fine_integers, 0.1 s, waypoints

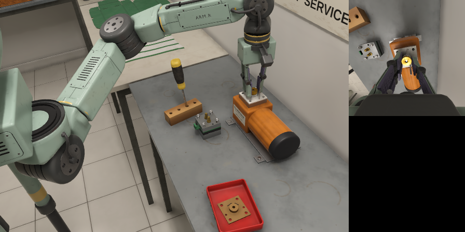R 778 70 137, 0 0 -100, 98 -20 0, 23. Base. Camera 375 -552 665, 19 74 -64, 93 -34 -11
77848,6952,13658,-24301,-19880,-57,2255,0,0,0

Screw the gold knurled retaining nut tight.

77826,6979,13751,-27457,-15241,-62,3271,29,32,3
